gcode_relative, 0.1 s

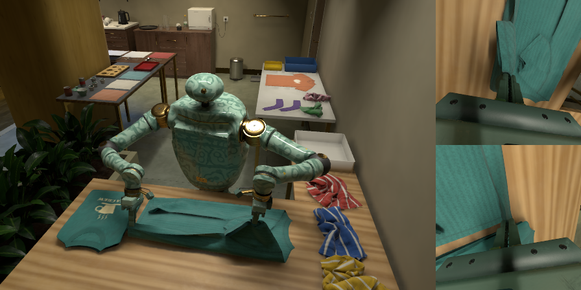R 543 -139 881, 38 9 -92, 90 21 39, 4. L 420 352 972, 1 -11 -99, -97 -23 2, 4. Base. Camera 1242 538 1801, -79 -33 -51, -38 92 0

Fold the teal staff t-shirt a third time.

T1 G91 G1 X-5.1 Y-1.4 Z-0.8 A0.3 B-1.1 C0.0 S0.0
T2 G91 G1 X-14.0 Y-3.2 Z-4.0 A-0.3 B0.0 C0.0 S6.1
